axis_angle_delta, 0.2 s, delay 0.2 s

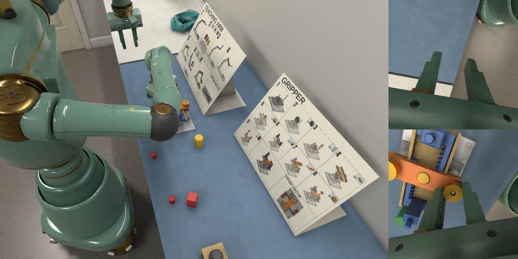R 440 -30 105, -1 0 -100, -82 -57 1, 24. L 374 174 259, 0 1 -100, -100 0 0, 33. Base. Camera 316 -755 847, 20 61 -77, 95 -31 0

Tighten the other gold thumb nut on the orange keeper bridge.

right position: -0.1 -0.1 0.0; rotation: -0.01 0.05 -1.00 0.6; gripper: 3.9
left position: 0.0 0.0 0.0
